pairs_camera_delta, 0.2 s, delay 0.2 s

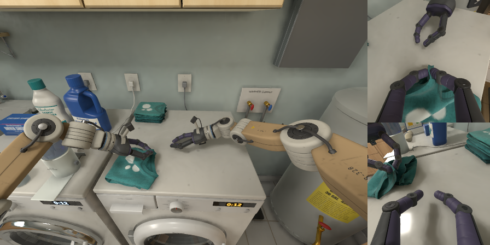R -41 91 651, -90 31 31, 18 -38 91, 20, tips 0 -18 146, 0 18 147. L -136 109 571, 65 31 70, 51 51 -70, 0, tips 0 10 145, 0 -7 144. Base. Head -9 36. Camera 490, 0 -81 -59

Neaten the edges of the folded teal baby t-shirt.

R: position x=+0 y=+0 z=+0 grip=+1 thumb thumb_x=+0 thumb_y=+0 thumb_z=+0 index index_x=+0 index_y=+0 index_z=+0 | L: position x=+7 y=+8 z=+14 rotation rx=-1.1 ry=+2.4 rz=+3.8 grip=-1 thumb thumb_x=+0 thumb_y=-16 thumb_z=-8 index index_x=+0 index_y=+21 index_z=-11 | base forward=+0 left=+0 turn_left=+0.0
